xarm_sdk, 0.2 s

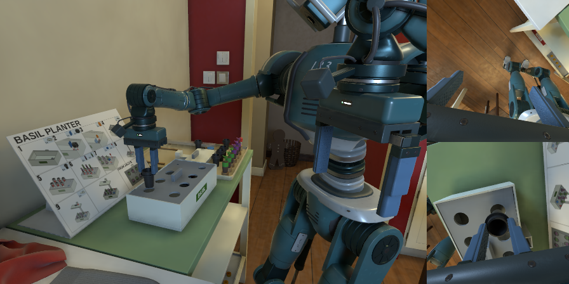R 516 -126 150, -1 0 -100, 83 -55 -1, 33. L 253 330 293, 0 -1 -100, 0 -100 1, 110. Base. Camera 507 589 447, -24 -92 -30, -97 25 0
right.set_servo_cartesian([516.1, -126.3, 150.3, -179.5, 0.6, 56.5])
right.set_gripper_position(252)
left.set_servo_cartesian([252.9, 329.8, 292.8, 179.5, 0.1, 0.0])
left.set_gripper_position(850)
base.move(0.0, 0.0, 0.0)

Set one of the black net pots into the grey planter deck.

right.set_servo_cartesian([518.0, -123.4, 147.5, -179.6, 0.2, 56.5])
right.set_gripper_position(232)
left.set_servo_cartesian([252.8, 329.5, 293.0, 179.4, 0.1, 0.0])
